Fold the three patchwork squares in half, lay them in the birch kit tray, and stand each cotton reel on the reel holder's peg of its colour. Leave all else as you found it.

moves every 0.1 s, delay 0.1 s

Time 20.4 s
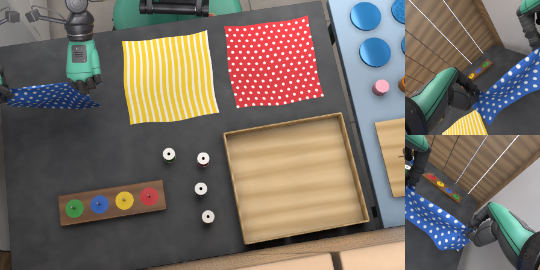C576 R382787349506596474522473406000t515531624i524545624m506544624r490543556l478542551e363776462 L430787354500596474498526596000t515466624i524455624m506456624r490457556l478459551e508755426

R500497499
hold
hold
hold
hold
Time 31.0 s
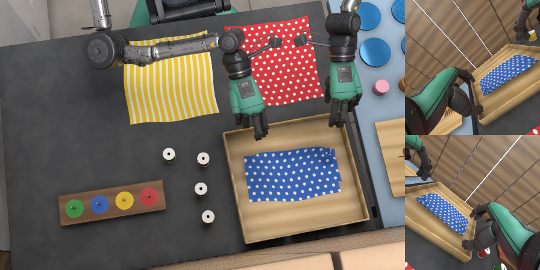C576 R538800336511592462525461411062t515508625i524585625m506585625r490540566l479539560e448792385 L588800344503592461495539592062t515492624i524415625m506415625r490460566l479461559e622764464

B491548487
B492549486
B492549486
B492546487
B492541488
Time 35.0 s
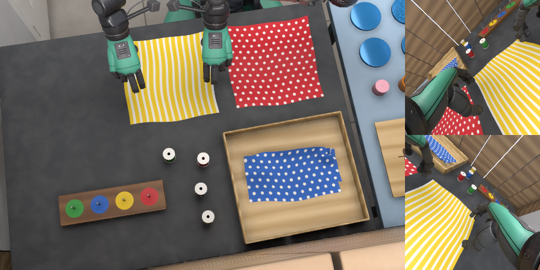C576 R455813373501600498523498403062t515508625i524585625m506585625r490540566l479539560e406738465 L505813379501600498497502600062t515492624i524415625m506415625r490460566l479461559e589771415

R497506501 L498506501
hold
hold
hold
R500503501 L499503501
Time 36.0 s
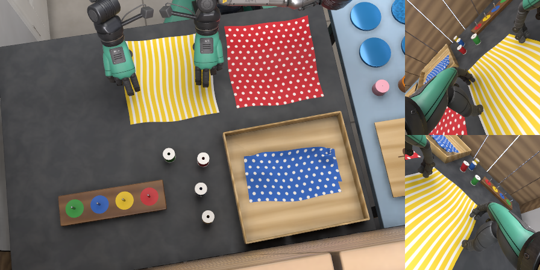C576 R453824374500600498524498403062t515508625i524585625m506585625r490540566l479539560e405741463 L503824380500600498497502600062t515492624i524415625m506415625r490460566l479461559e587776415

R500516500 L500516500
R500510500 L500509500
R500505501 L500504501
R500504501
Rt501500500
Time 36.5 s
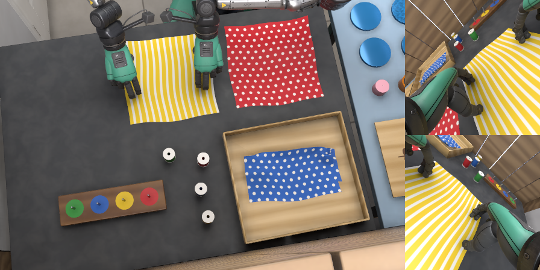C576 R453828374500600498524498403061t514508624i524585625m506585625r490540566l479539560e405743461 L503828380500600498496502600062t515491624i524415625m506415625r490460566l479461559e587778416

hold
Rt501503500i500497500m500497500 Lt500498500i500503500m500503500
R499503499t501505500i500495500m500495500 L501503498t500495500i500505500m500505500
R500501497i500495500 L501502497i500505500
R500501496t501506500i500495500m500495500 L501502496i500505500m500505500
R500501496i500495500m500495500 L501502496t500499500i500505500m500505500
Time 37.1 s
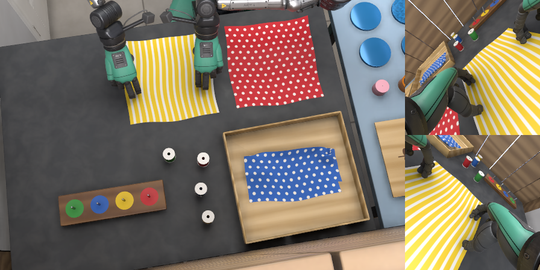C576 R453828373500600498524498403057t514509624i524580625m506582625r490540566l479539560e405744461 L503828380500600499497501600058t515492624i524420625m506418625r490460566l479461559e587778416

R500501496t501501500i500495500m500495500 L501502496i500505500m500505500
R500501496i500495500m500495500 L500502496t500499500i500505500m500505500
R500501496i500495500m500495500 L500501496t500499500i500505500m500505500
R501501496i500495500m500495500 L501501496i500505500m500505500
R501501496i500495500m500495500 L501502496i500505500m500505500
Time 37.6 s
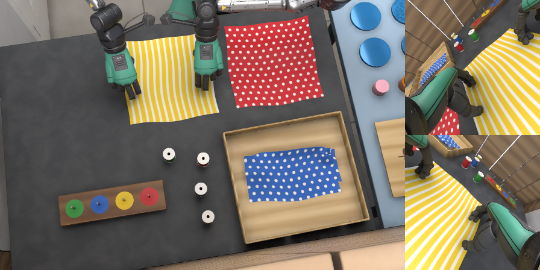C576 R453828371500600498524498403051t515507624i524572625m506575625r490540566l479539560e404745460 L503828378500600498497502600054t515494624i524427625m506424625r490460566l479461559e587778416

R500501496i500495500m500495500 L500502496i500505500m500505500
R500501496i500495500m500495500 L500501496i500505500m500505500
R500501496i500495500m500495500 L501501496i500505500m500505500
R500501496i500494500m500495500 L500502497i500505500m500505500
R500501497i500494500m500495500 L500502497i500505500m500505500
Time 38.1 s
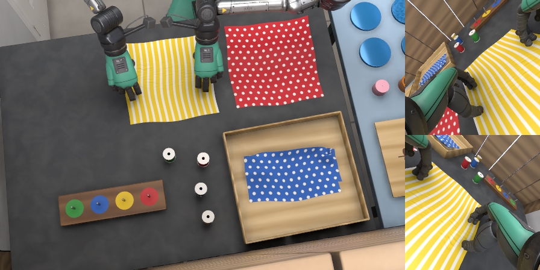C576 R454828370500600498524498403044t515507624i524564626m506568625r490540566l479539560e404747459 L503828376500600498497502600047t515494624i524434625m506432625r490460566l479461559e587778416

R501501497i500494500m500495500 L500502497i500505500m500505500
R501501496i500494500m500495500 L500502496i500506500m500505500e500496499
R501501496501500500500i500493499m500495500 L500502497i500506500m500505500
R501501497i500493499m500495500 L500502497i500506500m500505500
R500501497i499494500m500495500 L500502497i500506500m500505500
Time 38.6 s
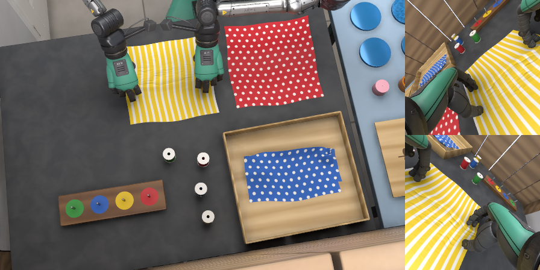C576 R454828368500600499524499403034t515509624i524555625m506560625r490540566l479539560e404749457 L503828374500600498496502600039t515494624i524442626m507440625r490460566l479461559e587777416

R500501497i499495500m500495500 L500502498i500506500m500505500
R500501497i500495499m500495500 L500502498i500506500m500505500
R500501498i500496499m500495500 L500502498i500507499m500505500
R500501499i500497499m500495500 Lm500505500
Rm500495500 L500502500m500505500
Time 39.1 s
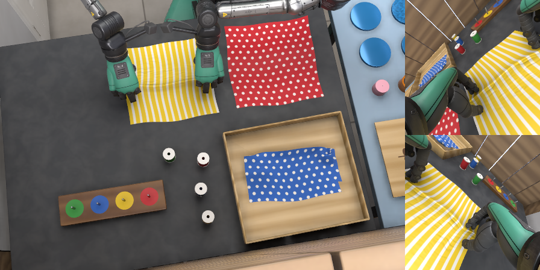C576 R455828366500600499524499403026t515509624i524548625m507553626r490540566l479539560e404751457 L503828373500600498496502600030t515493624i524451625m507447625r490460566l479461559e587777415

Rt500508500i500501500m500499499 Lt500490500i499502499m500502499
Rt500516499i499498499m499496497r500500499l500501499 Lt501481499i498505498m499506497r500500498l500500499
Rt501524497i497493498m499492496r500500497l501500497 L499502502t501474497i497507497m499510495r500500497l500500497
Rt501527495i497490496m499490495l501500497 Lt502472495i498506497m499511495r500500497
Rt501519495i497492496m499491496r500500497l501501497 Lt502479495m499509497r500500497l501499497
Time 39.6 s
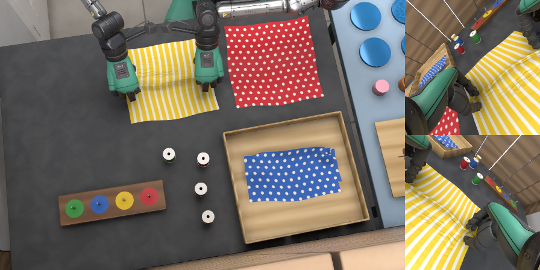C576 R454828367500600499524499403002t516527623i522544623m506546622r490540564l479539558e404751457 L503828373500600498497502600002t515475623i521460622m506456622r490460564l479461557e586777416

Rt501515496m499492498r500500497l501500497 Lt502483496r500500497
Rt501516496r500500497l500500498 Lr500500497l501499498
Rt501517496r500500497l500500498 Lt501483495r500500497l500500498
Rt501517495i499492496r500501497l500500498 Lt501483495l500500498
Rl500501498 Lr500499497l500500498
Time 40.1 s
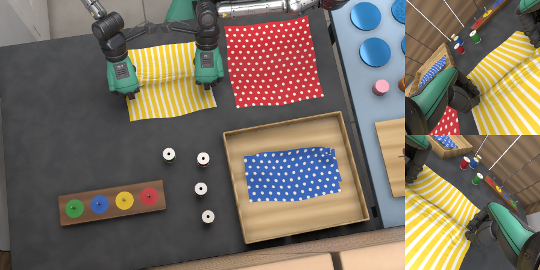C576 R455828366500600499524499403000t516530623i521545624m505543624r491540559l479539554e404751457 L503828373500600498497502600000t516472623i523458623m505459622r490460560l479460554e586777416

R500499500r499501498 L500500499l500499498
R500498500t501518495i497492497l500501499 L500498499
R500493499499500500500r500501499l500501499 L500492499r499499499l500499499
R501485498498500500500 L501485500499500500500
R501476498497500499500t501518494i496494497r500501499l500501499 L501476499497500500500r500499499
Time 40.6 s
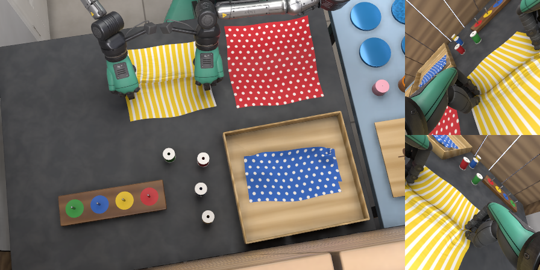C576 R455826366500600498524498403000t516530624i524543623m505543624r490541557l478541552e404749457 L503826372500600498497502600000t516471623i523457623m505459622r490459557l478459551e587776415

R500469498497500499500r499501499 L500469498496500500500r500498499
R500471498497500499500r499501499 L500471498
R500479499 L500479499498501500500
R500489499499500500500i497493497 L500488499
R500495499r500501500
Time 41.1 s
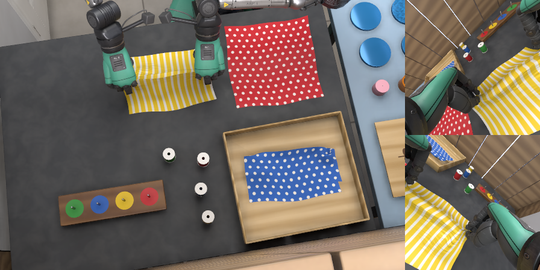C576 R455813365502600494524493403000t515530624i523544623m505543624r490543556l478542551e405744461 L503813371500600493497507600000t516471623i523457623m505459622r490457556l478458551e587771414

hold
hold
hold
hold
R500493499499500499500 L501493498498500500500e500493499
R501484497497500499500 L501484496496500499500e500488498
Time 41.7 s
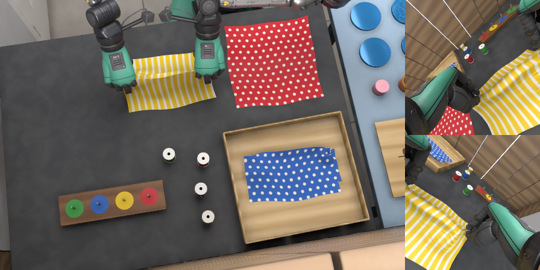C576 R455811364502600493523492403000t515530623i522545624m505543624r490543556l478542551e405744461 L503811371500600492497508600000t516471623i523457623m505459622r490457556l478458551e587770414

R501471494494500499500 L501471494494500499500e500484498
R501462491491500498500 L500461492492500500500e500482499
R502455490490500497500 L501455490490500500500e501471499
R502457491490500498500 L501456490490500500500e502466500
R501468493493500498500 L501467492492500500500e501476500
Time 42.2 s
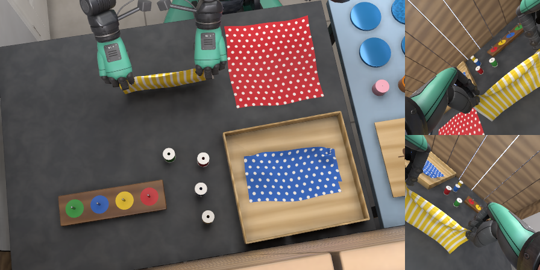C576 R456791359505597477523477405000t515530623i522545624m505543624r490543556l478542551e405740466 L504791366501597477497523597000t516471623i523457623m505459622r490457556l478458551e588757414

R501479495496500499500 L500479495495500500500
R501490497498500499500 L500491498
hold
hold
hold
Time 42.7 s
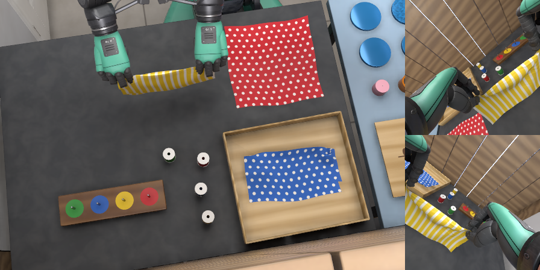C576 R456786358507596473522473406000t515530623i522545624m505543624r490543556l478542551e405739467 L504786364501596473497527596000t516471623i523457623m505459622r490457556l478458551e587754414

hold
R500499500 L500498500e499505500
R500491501499500500500e499493501 L500491501499500500500e495520502
R500482502e499485502 L499482502e490529507
R500477502e498480501 L500478502e486527512
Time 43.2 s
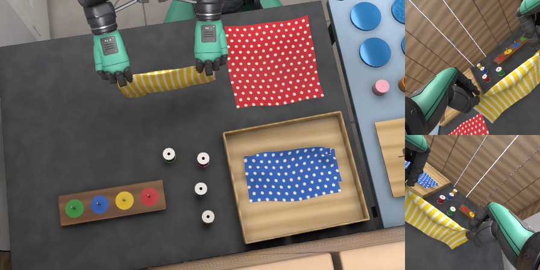C576 R456782358507596473522472407000t515530623i522545624m505543624r490543556l478542551e405736468 L503781364501596472498528596000t516471623i523457623m505459622r490457556l478458551e585761415

R500479501e498482498 L501481501e484524515
R500486499e498487497 L500488500e482525517
R500496498e499494497 L500497498e481529516
Re500499498 L500502498501500500500e487521509
Le495509503
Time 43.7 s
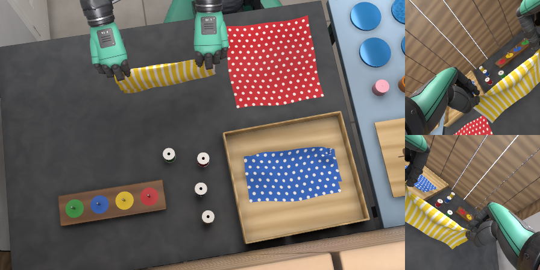C576 R456776358507596473522472407000t515530623i522545624m505543624r490543556l478542551e404731467 L504776364501596473497527596000t516471623i523457623m505459622r490457556l478458551e577774422

R501499500 L500499500
L500499501499500500500
hold
L500499501 B503495507
B510484522
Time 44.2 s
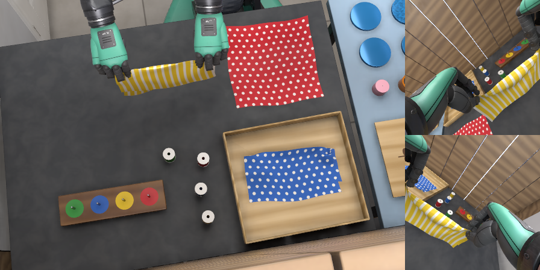C576 R457776357507596473523472407000t515530623i522545624m505543624r490543556l478542551e404731465 L504776364501596472497528596000t516471623i523457623m505459622r490457556l478458551e577774422

R499500498501500500500 B516473536
R496503495 B518471539
B513478529
hold
hold
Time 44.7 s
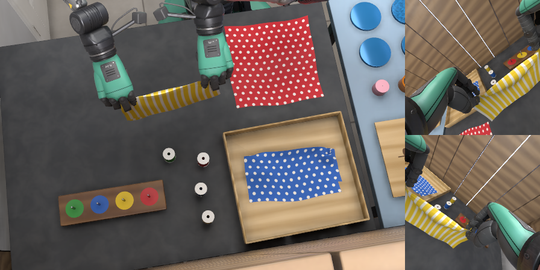C576 R460777339510596475533473409000t515530623i522545624m505543624r490543556l478542551e398731443 L507777351504596474487527595000t516471623i523457623m505459622r490457556l478458551e574774419

hold
hold
hold
hold
hold
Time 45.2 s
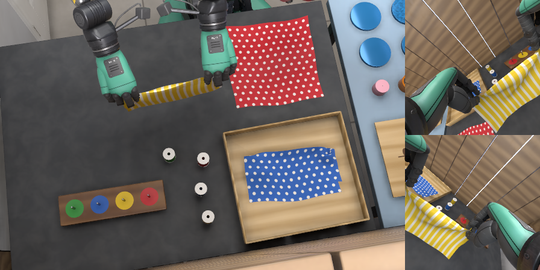C576 R461776341510596475533473409000t515530623i522545624m505543624r490543556l478542551e398731444 L508776353504596473487527595000t516471623i523457623m505459622r490457556l478458551e575774419

hold
hold
hold
hold
hold
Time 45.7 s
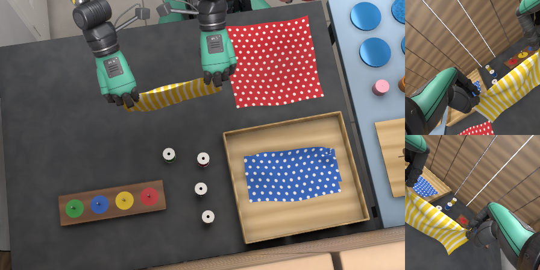C576 R462776342510596474533473410000t515530623i522545624m505543624r490543556l478542551e398731444 L508776354504596473487528595000t516471623i523457623m505459622r490457556l478458551e575774419

R504500497499500500500 L504500497499500500500
R509501494 L510501493498500500500e512495499
R518503487497500499500 L518503486497500500500e524489497
R526504480495501498500 L526505479496501500500e531487498
R533506474495501498500 L534507473495501499500e532494502
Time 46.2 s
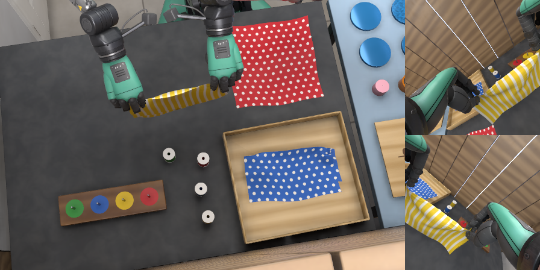C576 R469777336511595470532468411000t515530623i522545624m505543624r490543556l478542551e399741436 L515777348504595468487532594000t516471623i523457623m505459622r490457556l478458551e583771419

R537506471494501498500 L538506470494501499500e530500506
R539506470493501498500 L540507469493501500500e528504508
R539506470492501498500 L540507469493501500500e526505508
R539506471492501498500 L539507469493501500500e522504508
R539507471493501498500 L539507469493501499500e520504508
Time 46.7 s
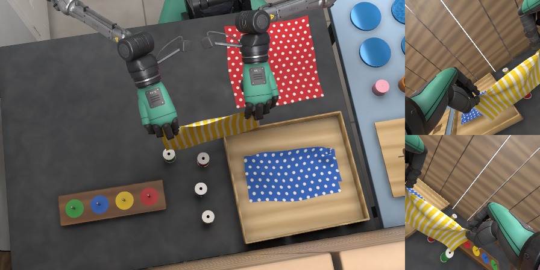C576 R489781320514590460529457414000t515530623i522545624m505543624r490543556l478542551e413771415 L536781331504590458489543590000t516471623i523457623m505459622r490457556l478458551e598772422

R539506470493501498500 L539507469493500499500e518503508
R540507470492501498500 L540509469493500500500e515503508
R539506470492501498500 L540507469493501500500e513502507
R539506470492500498500 L539506469492501499500e510501505
R539508470493500498500 L539508469492501499500e507501503
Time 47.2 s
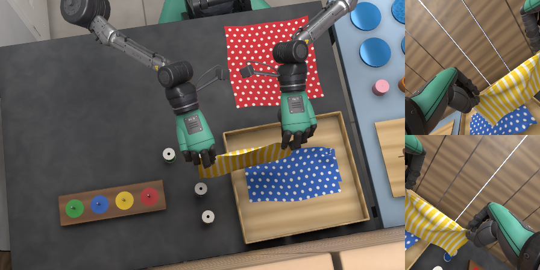C576 R510785303517584449526446420000t515530623i522545624m505543624r490543556l478542551e435782402 L557785313505584446491554584000t516471623i523457623m505459622r490457556l478458551e605773426

R539507469493501498500 L539507469493501499500
R539507470492501498500 L539507469493501499500
R538507470492501498500 L538507469493501500500
R538507469492501498500 L538507469493501500500
R537506470493501498500 L538506469492500499500
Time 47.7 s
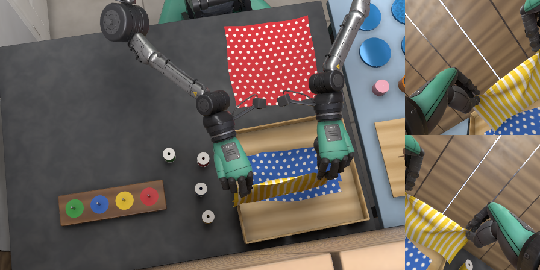C576 R531789286519577439523436426000t515530623i522545624m505543624r490543556l478542551e460785395 L579789296505577436493564577000t516471623i523457623m505459622r490457556l478458551e604772425

R534506473493501498500 L534505472493500499500
R528504477494501498500 L528505477494501500500
R519503484496500499500 L520502484496500500500
R511501490497500499500 L511502491497500499500
R504500496 L503500496
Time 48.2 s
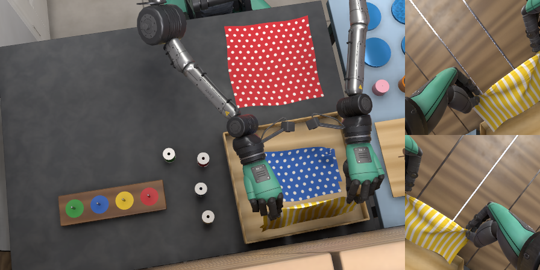C576 R545791276520571433520430431000t515530623i522545624m505543624r490543556l478542551e480780393 L592791284505571430495571571000t516471623i523457623m505459622r490457556l478458551e593767420

hold
L500498500
hold
hold
hold
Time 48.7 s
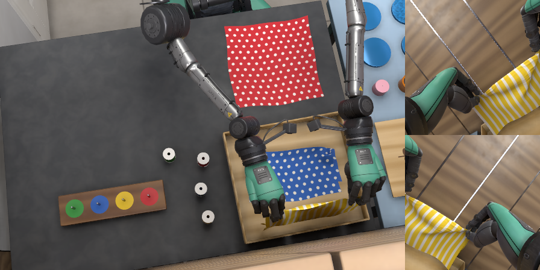C576 R545791276520571433520430432000t515530623i522545624m505543624r490543556l478542551e480780393 L593791284506570429495571570000t516471623i523457623m505459622r490457556l478458551e592767419

R499499500
L499499500
hold
R499499500
hold
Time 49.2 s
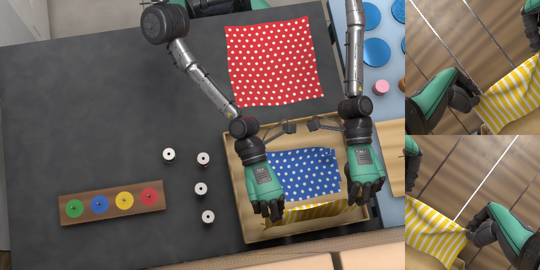C576 R545791275520571433520430432000t515530623i522545624m505543624r490543556l478542551e480780393 L592791284506570429495571570000t516471623i523457623m505459622r490457556l478458551e592767419

R500499500
hold
hold
hold
hold
R499503505 L499503504501500500500
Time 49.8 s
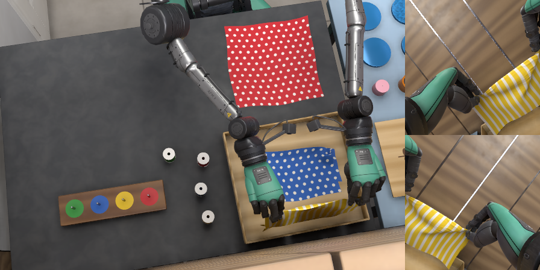C576 R545791275520571433520430432000t515530623i522545624m505543624r490543556l478542551e480779393 L592791284506570429495571570000t516471623i523457623m505459622r490457556l478458551e592767419

R498508510501500500500e489508503 L499508510
R496516518502500501500 L498516519502500501500
R495521525503500501500 L496521526504500501500
R494526529504500501500 L496526530504500500500e530521522
R493526530504500501500 L495526530504500500500e526519522
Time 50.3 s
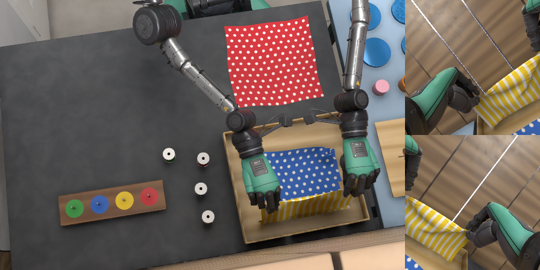C576 R543799284519573435521432430000t515530623i522545624m505543624r490543556l478542551e472789397 L591799293505574433494568573000t516471623i523457623m505459622r490457556l478458551e605777428

R493527531505500501500 L495527531505500501500e521518522
R494527530505500501500 L495527531505500501500e518517522
R494526530504500501500 L496527530504501500500
R493527530504500502500 L496528530504501500500
R493526529504500502500 L496526529504500501500
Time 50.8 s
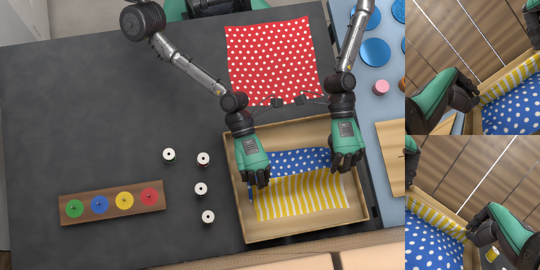C576 R540814301518579441522438424000t515530623i522545624m505543624r490543556l478542551e462799406 L588814310505578438494562578000t516471623i523457623m505459622r490457556l478458551e614787440

R494524527504500501500 L496524527504500500500
R495518520503500501500t501514496i500498498m500500498r500499502l500499501 L498518521503500500500t501487497i499500500m501498500r500501502l500500501
R496511512502500501500t501506499i502510502m501512501r500499503l501499503e491503505 L499511514502500500500t500493499i501489502m501488502r500501504l501503503
R499505506t500500501i502516501m501519502r500498508l501498507 L500507506502500500500t499498501i501484503m501481503r500503507l501502507
Ri500516501m501518502r500498507l501499504 Lt498501501i500483501m501481502r500502507
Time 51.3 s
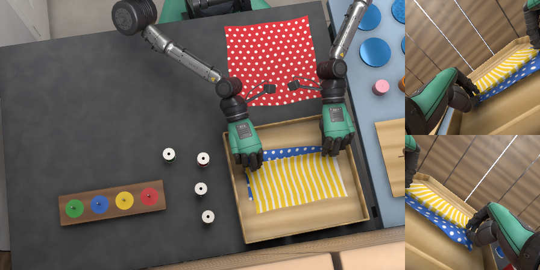C576 R537824312516582445523443421001t516534623i524551625m506550624r490542558l478541553e457804411 L587823321505582442494558581000t517466623i524450625m505451623r490458559l479460553e617791447

Ri500510500m500511501 Lt498504502m501488501r500501505l500500504
Rm500503500r500499503l500500502 Lt499504501i500495499m501495500
R500500500r500500502 Li500499500r500500502l500500501
Lt499503501m500501500
Rl500500501 Lt499503501
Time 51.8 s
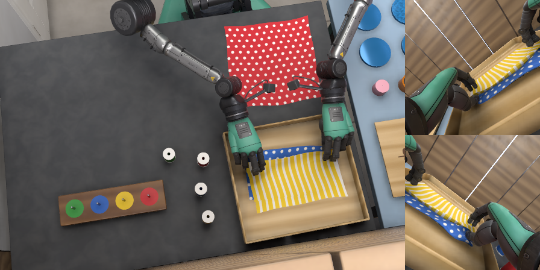C576 R537824312516582445523443421017t515531624i524563625m506563625r490540566l478540558e457803411 L587824321504582443494557582017t515468624i524437625m507436625r490460566l479461559e617791446

R501500500
Rl501500501 Lt499504501
R501500500
hold
hold
R499497504t500494500i500506500m500506500 L499498504t499510500i500495500m500495500
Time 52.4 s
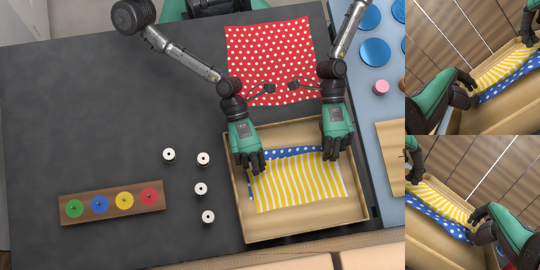C576 R537824312516582445523443421017t515531624i524563625m506563625r490540566l479540559e457804411 L586824321504582443494557582017t515469625i524437625m506437625r490460566l479461559e617791446

R498493509t500488500i500511500m500512500 L499495509t499517500i500490500m500489501
R497490514t500484500i500516500m500516500 L498490514t499524499i500485500m500484501e511496509
R497486517501500500500t500483500i500516500m500517500 L497486517t500528497i500483500m500483500e513494509
R497480514504500501500i500511500m500511500 L498480514504500500500t501524497m500488500
R498476510508500502500 L498475509509500501500t501507499
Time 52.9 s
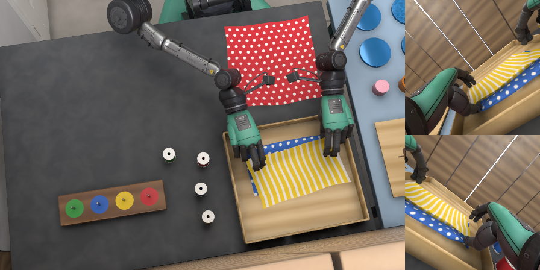C576 R536819318516583446523444421055t515512624i524582625m506582625r490540566l479540559e453804413 L585819327504582444494557582063t514496623i524419626m507419626r490460566l479461559e623788450

R499470509512500503500 L498469508513500501500t501494502m500498500
R499468513515500505500 L498468513515500501500t500490502i500499500
R497476524513500504500e499488488 L497476523514501501500
R496488536511500503500 L496487534511501501500t500496500
R494496544510501503500 L495495542510501501500e516490516
